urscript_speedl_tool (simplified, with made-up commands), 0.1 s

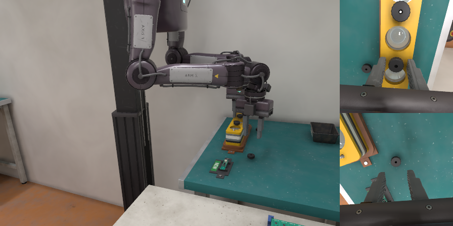R 266 350 807, 0 100 0, 78 0 -63, 36. L 280 356 1024, 0 100 0, -91 0 42, 36. Base. Camera 446, -2 31 95, 100 5 0

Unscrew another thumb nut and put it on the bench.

right: speedl(in_tool([0.000, 0.000, 0.000, 0.00, 0.00, 0.00]), a=5)
right: rq_move(171)
left: speedl(in_tool([-0.004, 0.000, -0.001, 0.01, 0.02, 2.14]), a=5)
left: rq_move(173)
set_base([0.000, 0.000, 0.00])
